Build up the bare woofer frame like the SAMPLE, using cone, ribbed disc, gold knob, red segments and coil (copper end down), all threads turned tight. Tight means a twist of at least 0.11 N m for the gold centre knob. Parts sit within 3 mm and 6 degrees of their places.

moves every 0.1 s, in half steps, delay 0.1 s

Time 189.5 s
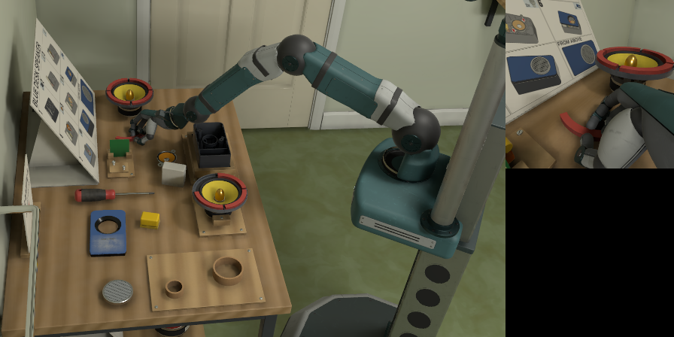C540 R446818659446579470452500588001t517535606i519557607m506544566e549716627

R498422499506492489500t501501499m500500502
R502410494506492489500i500499499
R507398488509486485500m500500502
R516410472516470472500
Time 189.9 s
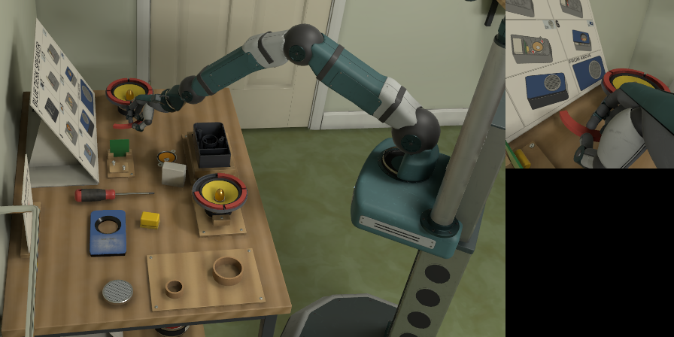C540 R446804659454584471447500585001t518534606i519557607m506544568e553708625

R526444457527450455500t500502499i500498499
R531476446531434446500
R532492442528426444500m500500499
R534498440524422445500
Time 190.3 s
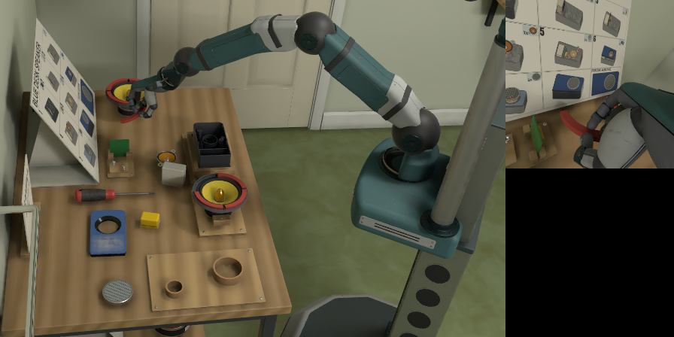C540 R452791651489597477423506563001t518534606i518557607m506544569e556699621

R535502438520418447500t500503499i500497499m500500498
R538504438516416449500
R539504436511412450500
R540504438507410452500
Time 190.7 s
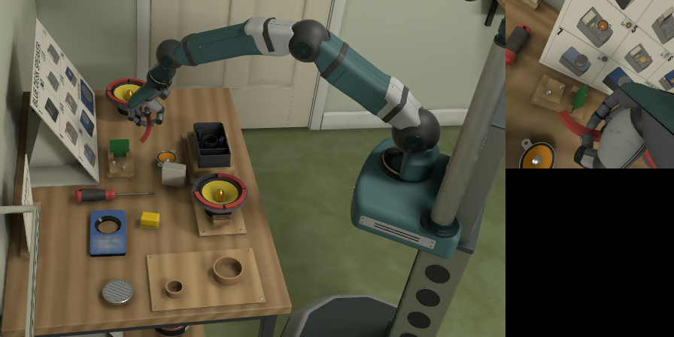C540 R462791639533594500406533513001t518535606i519557607m507544567e553703617

R543506437500410454500t500502500i500498499
R545506439496408456500
R546504440490408457500m500500501
R548504441486408456500t500501499
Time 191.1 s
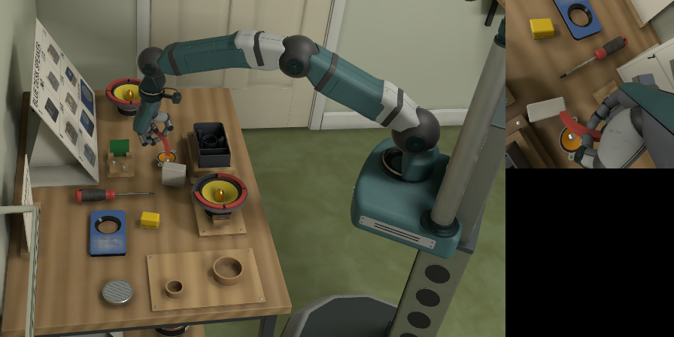C540 R471791628551580532433560457001t518534606i519557607m507544567e547710611

R548504441480410457500i500499499
R549504442474410458500m500500502
R550504445470412457500
R550502448464416458500
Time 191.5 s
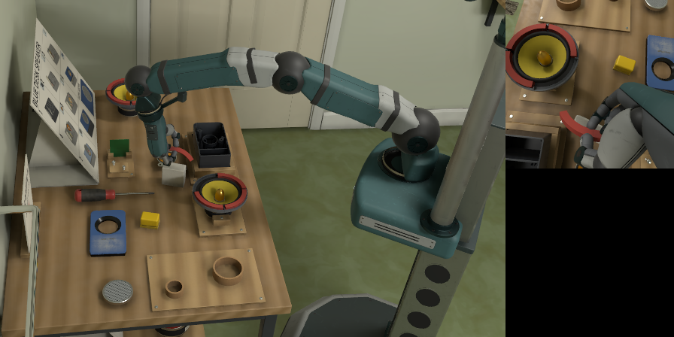C540 R481791616544571555495563423001t517534606i518557607m507544568e544717604

R550502448460418457500t501503499i501498499m500501500
R549502449456422456500i501497499m500500499
R548500451451426455500m500500498
R540510460458440460500i500497499m500500498
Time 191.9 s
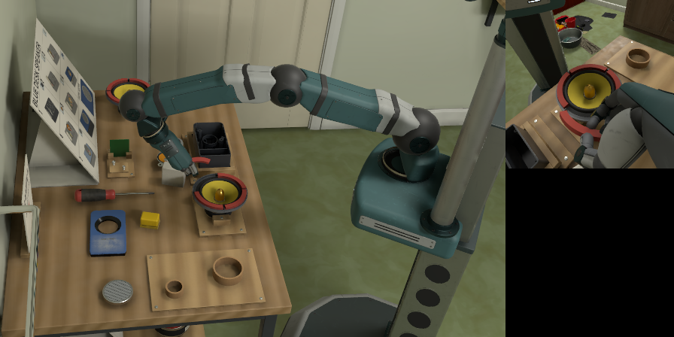C540 R492791603530578556565526428001t518535606i519557607m507544569e542722594

R529528472469462471500
R515532487482480484500i500498499
R505518496t500502500
hold
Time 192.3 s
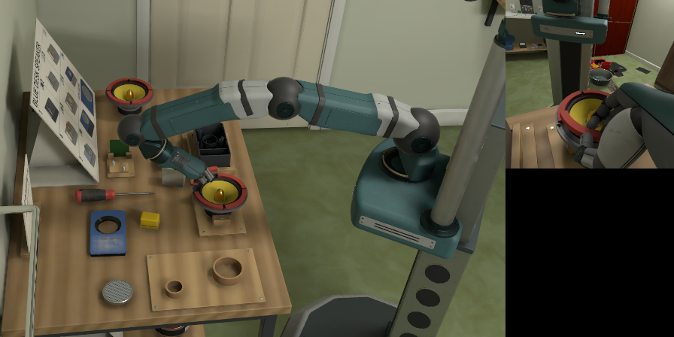C540 R497795598531582548583501445001t518535606i519557607m507544567e541726592

Rm500500501
Rt500501499
R502502501496496499500i500499499m500500502
R506506499490490497500
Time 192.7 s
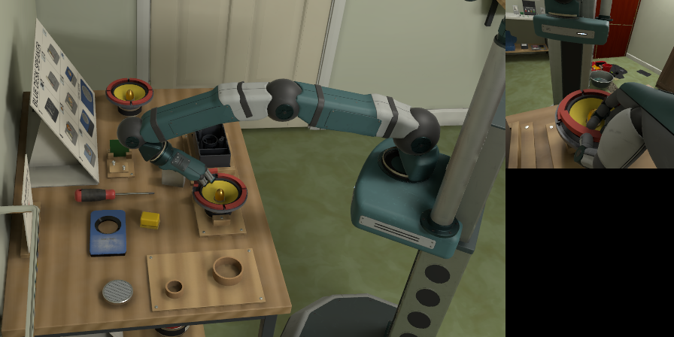C540 R498796598531582547584500445001t518534607i519557607m507544568e541727592

R506514499487488497500
R503520500490492497500t500502499i500498499
R500518500494496498500
R500508500497498500500
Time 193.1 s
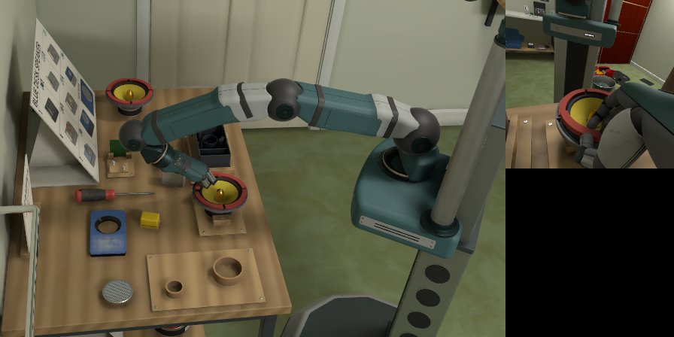C540 R498799597530585543587494451001t518534606i518558607m507544569e541728592

Rm500500499
hold
R500500500
R498500499499498502500
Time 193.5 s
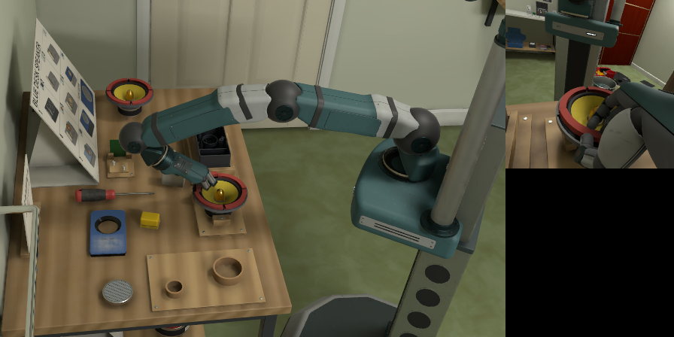C540 R498800597529586542588494452001t518534606i519557607m507544568e541728592

R496498499495496504500
R494498501492494504500
hold
hold
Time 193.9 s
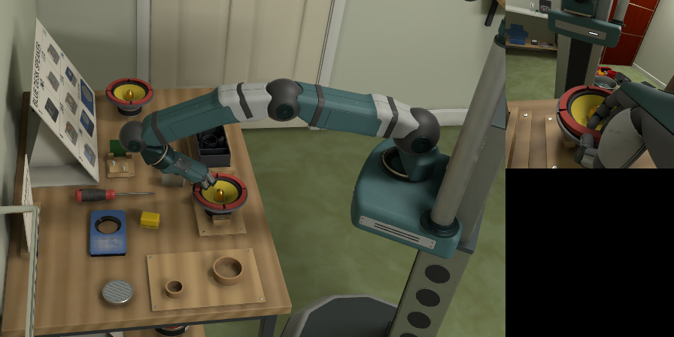C540 R498800597526588540589494455001t518534606i519557607m507544568e541727592

hold
Rt500501500i500499500
Rt501500500i500499500
Rt500498500i500502500
Rt500495501i500504499
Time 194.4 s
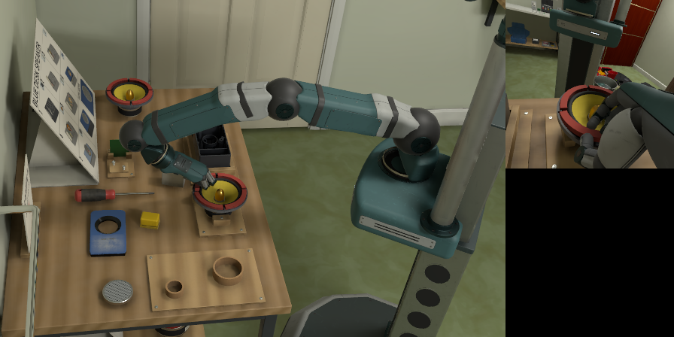C540 R497800597526588540589494455002t518534606i518558607m507544568e541727592

Rt500496500
Ri500504500m500500501
Ri499503501m500500504
Rm500500505
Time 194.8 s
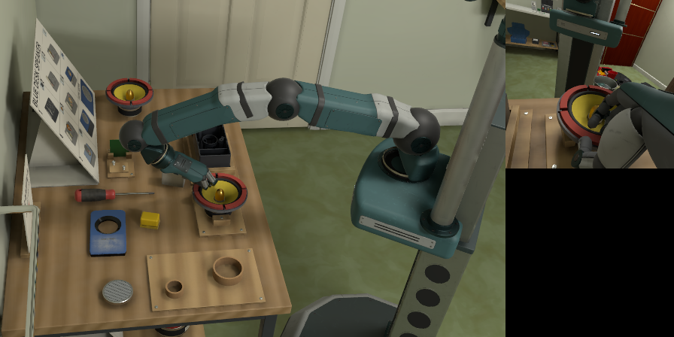C540 R497800597526588540589494455008t518530606i518562607m507544568e541727592

R502488501503502502500t500499500i499502501
R504466501506506505500m500500503
R509456505516516515500t499489501i499512500
R515464507529532525500t498486503i498516503
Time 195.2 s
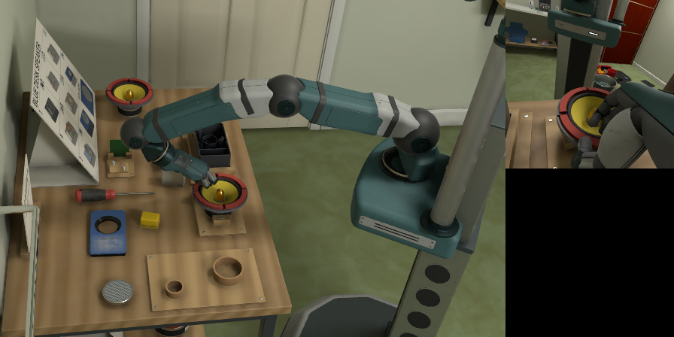C540 R498797597525588541588496453010t518529606i518564608m507544573e542723592

R520474510537546534500
R523480513540558540500t498492502
R523480515539566545500
R522480517534570544500
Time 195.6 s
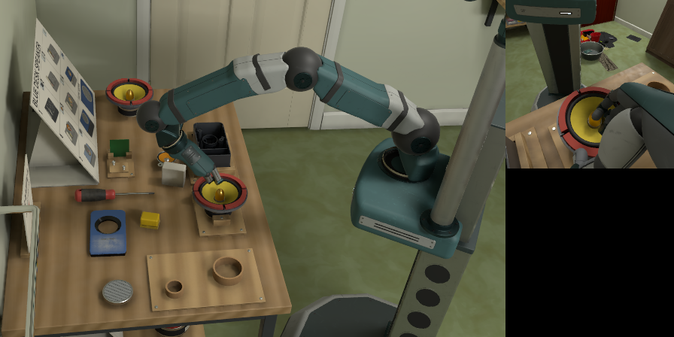C540 R501790599521580556566530431032t516515609i516580611m507544574e550703593

R521480519530574543500
R521478519524576544500
R523478520518578542500
R521478521514582541500
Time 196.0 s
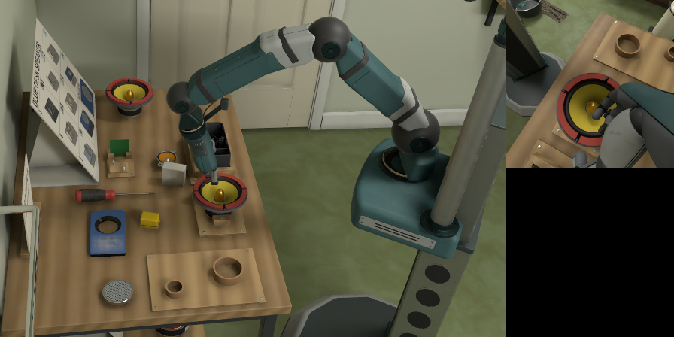C540 R507785603529575560501562422034t515513610i516580611m507544574e566682597

R521478521508584542500
R523476520504584544500
R524476518497586543500
R524476521493586542500
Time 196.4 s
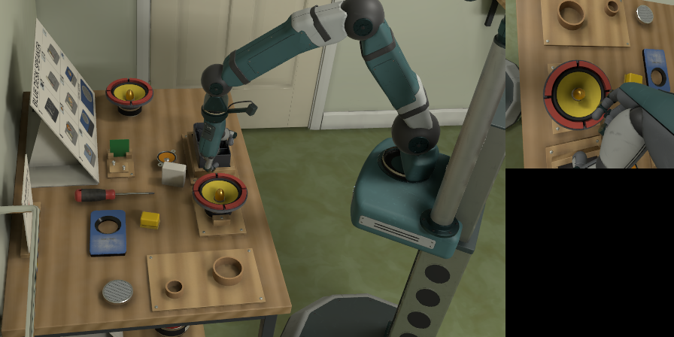C540 R512782606537581545445558441034t515513610i516580611m507544574e579672599

R524476521487584543500
R527476521483582545500
R530478520479580544500
R530478520475578546500
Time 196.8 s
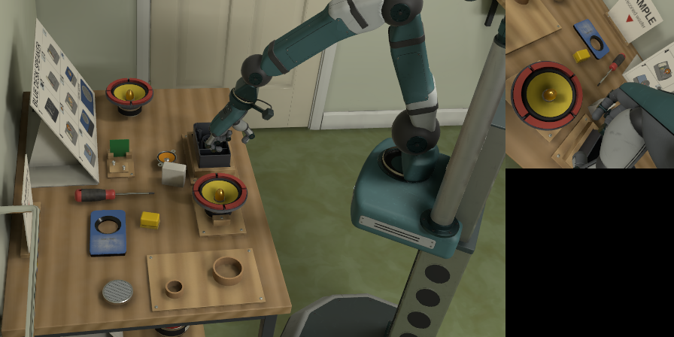C540 R517777609528595515405530487034t515513610i516580611m507544574e598664600

R527482521473568542500
R522486517477552533500
R514492511486532522500
R507496508493514510500
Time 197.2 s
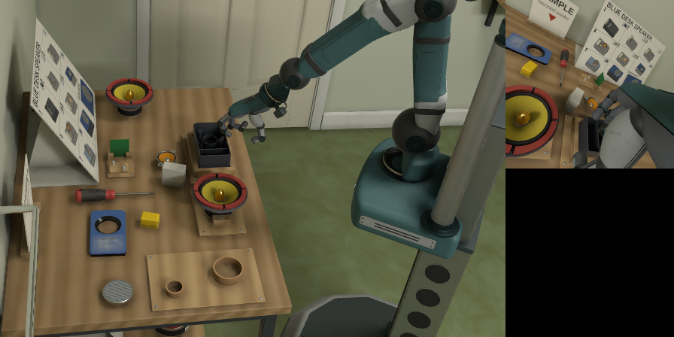C540 R521773612499599490405503532034t515513610i516580611m507544574e613660599

hold
hold
hold
hold
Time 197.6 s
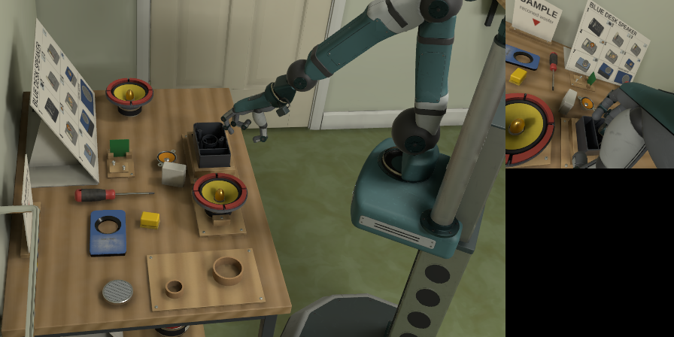C540 R522773613494599487408500538034t515513610i516580611m507544574e615660599

hold
hold
hold
hold
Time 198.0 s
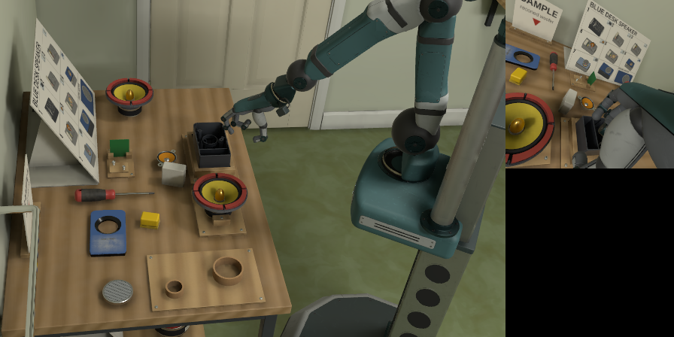C540 R522773613494599487408500538034t515513610i516580611m507544574e615660599

hold
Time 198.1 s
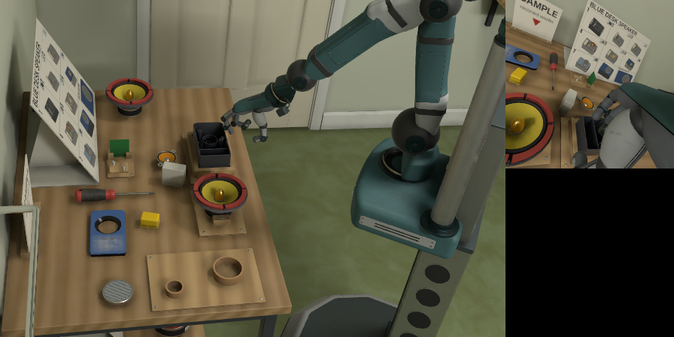C540 R522773613494599487408500538034t515513610i516580611m507544574e615660599

hold
hold
hold
R499500502500500500500
done
